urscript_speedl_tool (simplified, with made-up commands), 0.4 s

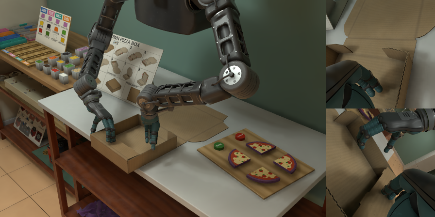R -246 871 1334, -10 92 -39, 80 -16 -58, 96, tips 15 -10 123, 21 106 124, 4 106 125, -13 105 121. L -39 873 1285, -2 93 -36, -1 -36 -93, 81, tips 15 4 125, 21 -91 126, 3 -93 126, -12 -92 121. Base. Camera 1793, 0 49 87, 100 0 0

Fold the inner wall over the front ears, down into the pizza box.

right: speedl(in_tool([0.000, 0.000, 0.000, 0.00, 0.00, 0.00]), a=5)
right: rq_move(26)
right: set_thumb([0.000, 0.000, 0.000])
right: set_index([0.000, 0.000, 0.000])
right: set_middle([-0.002, -0.004, 0.000])
right: set_ring([0.000, 0.000, 0.000])
left: speedl(in_tool([-0.019, 0.025, -0.038, 0.04, 0.13, -0.68]), a=5)
left: rq_move(64)
left: set_thumb([0.000, 0.000, 0.000])
left: set_index([0.000, 0.024, 0.001])
left: set_middle([0.001, 0.029, -0.001])
left: set_ring([0.000, 0.022, 0.000])
set_base([0.000, 0.000, 0.000])
